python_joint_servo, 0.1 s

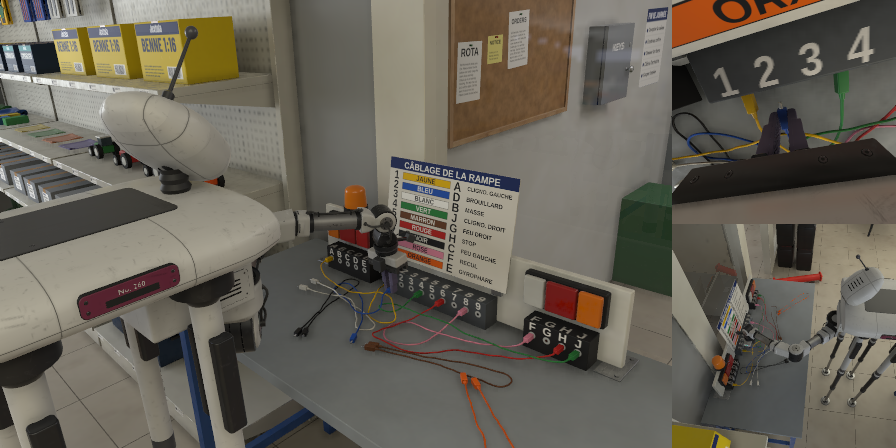R joints -53 100 96 84 -97 -79 -29, 838 111 49, 12 1 -99, -3 -100 -1, 12. Torso joints 636. Base. Camera -255 -865 800, 63 69 -35, 72 -69 -6
arm.servo_j([-0.920, 1.743, 1.676, 1.466, -1.687, -1.384, -0.510])
arm.gripper.move(0.012)
torso.move(0.636)
base.move(0.000, 0.000, 0.000)

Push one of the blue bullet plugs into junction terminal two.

arm.servo_j([-0.887, 1.733, 1.676, 1.407, -1.683, -1.390, -0.486])
arm.gripper.move(0.000)
